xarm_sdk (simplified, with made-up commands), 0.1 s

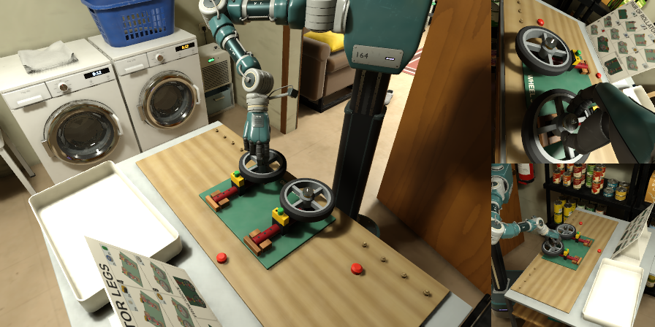R 383 -215 104, -1 -2 -100, 91 42 -1, 31, tips 15 24 124, 24 70 125, 6 70 126, -10 40 64, -22 40 57. Base. Camera 1060 118 703, -67 -39 -64, -47 88 -5
arm.set_servo_cartesian([383.4, -214.6, 104.1, -179.1, 0.6, 114.9])
arm.set_gripper_position(278)
arm.move_thumb(15.3, 23.8, 124.5)
arm.move_index(23.7, 70.2, 125.4)
arm.move_middle(5.7, 70.3, 125.7)
arm.move_ring(-10.3, 40.4, 64.3)
arm.move_little(-21.9, 39.8, 57.4)
base.move(0.0, 0.0, 0.0)

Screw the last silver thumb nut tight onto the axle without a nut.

arm.set_servo_cartesian([385.5, -215.5, 104.8, -179.3, 0.0, 130.1])
arm.set_gripper_position(280)
arm.move_thumb(15.5, 24.5, 124.5)
arm.move_index(23.6, 70.2, 125.3)
arm.move_middle(5.7, 69.5, 125.7)
arm.move_ring(-10.4, 40.4, 65.0)
arm.move_little(-21.8, 39.7, 58.9)
